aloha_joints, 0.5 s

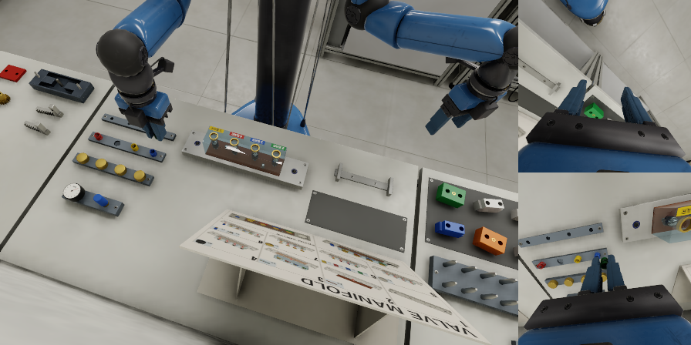R joints -10 7 101 -1 -105 9, 478 -150 943, 4 -1 -100, -1 100 -1, 14. L joints 59 -3 117 0 -114 -24, 248 494 966, 0 0 -100, -57 82 0, 64. Torso joints 796. Base. Camera 783 180 1534, -43 -11 -90, -30 95 3
[1.026, -0.049, 2.034, 0.000, -1.985, -0.415, 0.68, -0.170, 0.120, 1.760, -0.013, -1.838, 0.158, 0.15, 0.796, 0.000, 0.000, 0.000]

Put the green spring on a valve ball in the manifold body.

[1.027, -0.049, 2.033, 0.000, -1.985, -0.416, 0.68, -0.490, 0.169, 1.770, -0.046, -1.863, 0.467, 0.00, 0.796, 0.000, 0.000, 0.000]
